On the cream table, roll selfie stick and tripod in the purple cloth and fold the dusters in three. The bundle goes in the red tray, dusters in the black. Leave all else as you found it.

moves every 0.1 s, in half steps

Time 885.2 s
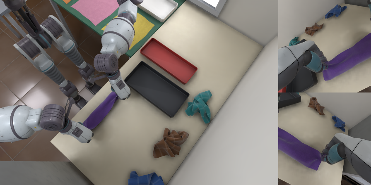C570 R428747287485598511579519441000t521550654i531563655m507558653e299694286 L470748338487598512427482566000t521452653i529435655m505441653e484700461

R508510493503500503500 L506510494503498503500
R508510493503502503500 L507510495503500503500
R508510493503502503500 L507510495503500503500
R507510495502502506500 L507510495503498503500
R507510495501500504500 L507510495503498503500
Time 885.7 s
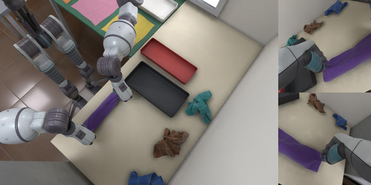C570 R430749285482597514577523441000t521550654i531563655m507558653e303695286 L471751337483597515427478565000t521452653i529435655m505441653e484701459

R507510495e511500494 L505510496
R504512494e505498496 L504512499
R503512497 L502514499
R502512499500500500500 L503512497500500500500
R502514499 L501514497
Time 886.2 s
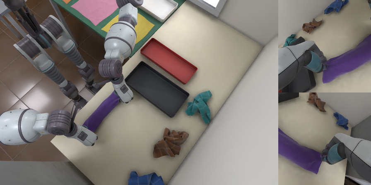C570 R431753285481597514577524441000t521550654i531563655m507558653e304696286 L472754336482597516427476564000t521452653i529435655m505441653e483701458

R503512497 L501512497
R503508497 L504506499
L502504499
hold
hold
hold
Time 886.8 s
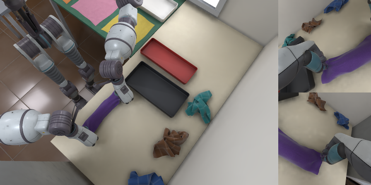C570 R431754284481597514577524441000t521550654i531563655m507558653e305696287 L472755336482597516427476564000t521452653i529435655m505441653e483702458

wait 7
R501500497t502520493 L502500499m501504498
R503498497t502514495i498491496m500501500 L504498499t502487495i500511496m501500499
R503498497t501508498i498496498m499503501 Lt501492498i500505498m501497500
R503498497t501499499i499503499m499509501 L505498496t501501500i500495500m500491501
R503498497t501501500i499500499m499505501 Lt501498500i500498499m500494501
